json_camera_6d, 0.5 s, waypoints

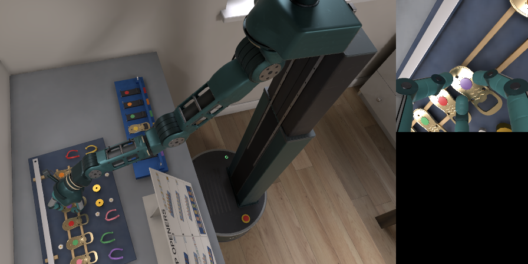R -459 256 1063, -35 59 73, 80 -23 56, 32, tips 0 -23 152, 22 13 154, -22 13 153. Base. Camera 1135, 9 -49 -87
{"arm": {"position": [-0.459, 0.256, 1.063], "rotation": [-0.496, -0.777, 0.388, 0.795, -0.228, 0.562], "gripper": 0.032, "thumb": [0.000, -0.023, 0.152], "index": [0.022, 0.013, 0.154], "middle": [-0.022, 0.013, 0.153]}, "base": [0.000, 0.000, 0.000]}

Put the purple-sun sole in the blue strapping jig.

{"arm": {"position": [-0.381, 0.191, 1.080], "rotation": [-0.471, -0.791, 0.391, 0.806, -0.205, 0.556], "gripper": 0.017, "thumb": [0.000, -0.023, 0.152], "index": [0.014, 0.008, 0.150], "middle": [-0.013, 0.008, 0.149]}, "base": [0.000, 0.000, 0.000]}
